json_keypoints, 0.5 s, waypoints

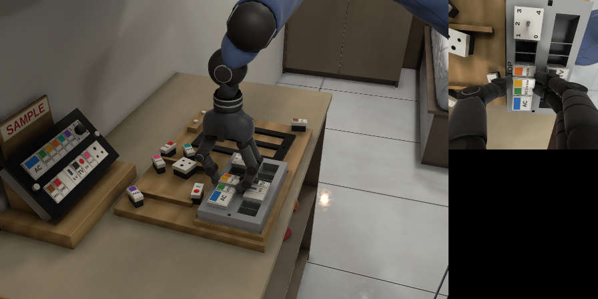R 736 50 87, -1 2 -100, -99 16 1, 38, tips 0 -31 176, 15 30 178, -15 31 177. Base. Camera 587 876 697, 16 -83 -54, -98 -18 -1
{"arm": {"points": [736.4, 48.6, 207.1, 764.5, 45.8, 86.9, 706.8, 55.1, 87.4], "thumb": [0.0, -30.7, 176.3], "index": [15.2, 29.9, 177.6], "middle": [-15.2, 30.6, 177.5]}, "base": [0.0, 0.0, 0.000]}

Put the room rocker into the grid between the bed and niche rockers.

{"arm": {"points": [736.4, 48.6, 213.4, 765.4, 45.7, 93.2, 706.1, 55.4, 93.7], "thumb": [0.0, -32.6, 176.4], "index": [15.2, 31.5, 177.6], "middle": [-15.2, 32.2, 177.5]}}
